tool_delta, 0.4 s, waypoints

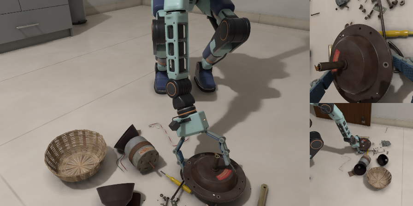R 165 592 552, 31 77 -56, -82 52 26, 138. Camera 636, 0 53 85, 100 0 0

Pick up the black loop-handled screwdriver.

R494506494501500500499
